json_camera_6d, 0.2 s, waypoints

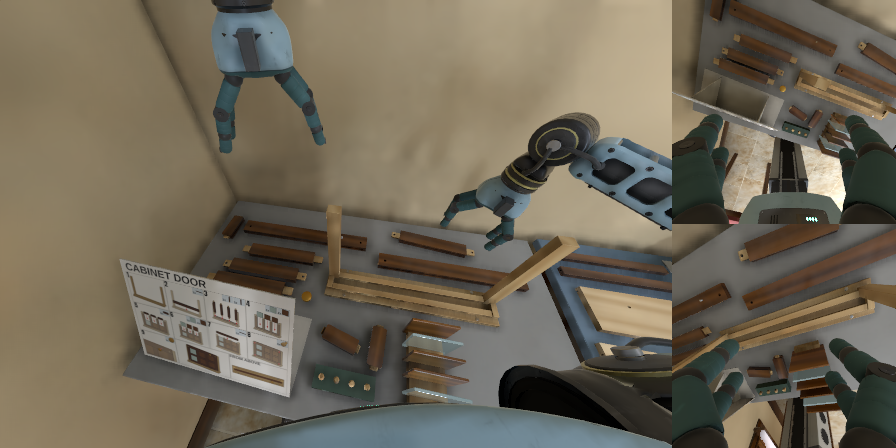R 298 9 503, -18 61 77, 84 50 -21, 85, tips 19 -50 131, 19 51 131, -19 51 131, -19 -51 131. L -92 -133 328, 0 64 77, 99 -12 10, 112, tips 19 66 131, 19 -66 131, -19 -66 131, -19 66 131. Base. Camera 1466, 0 -64 -77
{"right": {"position": [0.298, 0.009, 0.503], "rotation": [0.511, -0.613, 0.603, 0.841, 0.500, -0.205], "gripper": 0.085, "thumb": [0.019, -0.050, 0.131], "index": [0.019, 0.051, 0.131], "middle": [-0.019, 0.051, 0.131], "ring": [-0.019, -0.051, 0.131]}, "left": {"position": [-0.092, -0.133, 0.328], "rotation": [-0.156, -0.758, 0.633, 0.988, -0.120, 0.100], "gripper": 0.112, "thumb": [0.019, 0.066, 0.131], "index": [0.019, -0.066, 0.131], "middle": [-0.019, -0.066, 0.131], "ring": [-0.019, 0.066, 0.131]}, "base": [0.000, 0.000, 0.000]}

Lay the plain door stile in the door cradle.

{"right": {"position": [0.304, 0.025, 0.537], "rotation": [0.204, -0.745, 0.635, 0.965, 0.264, 0.000], "gripper": 0.085, "thumb": [0.019, -0.050, 0.131], "index": [0.019, 0.050, 0.132], "middle": [-0.019, 0.050, 0.132], "ring": [-0.019, -0.050, 0.132]}, "left": {"position": [-0.092, -0.132, 0.328], "rotation": [-0.156, -0.757, 0.634, 0.988, -0.119, 0.101], "gripper": 0.112, "thumb": [0.019, 0.066, 0.131], "index": [0.019, -0.066, 0.131], "middle": [-0.019, -0.066, 0.131], "ring": [-0.019, 0.066, 0.131]}, "base": [0.000, 0.000, 0.000]}
